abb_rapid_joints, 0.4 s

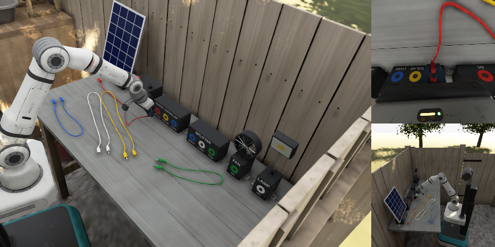R joints -7 26 104 0 25 -9, 667 75 52, 42 5 -91, -27 96 -7, 13. Torso joints 371. Base. Camera 166 -963 986, 43 63 -65, 87 -49 11
MoveAbsJ [-7.0,26.0,104.0,0.0,24.8,-9.2], vmax, fine, tool0;
g_MoveTo 12.6;
Set_torso [370.8];
Set_base [0.0,0.0,0.0];

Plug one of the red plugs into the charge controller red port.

MoveAbsJ [-7.2,27.0,102.3,-0.1,25.6,-9.0], vmax, fine, tool0;
g_MoveTo 0.3;
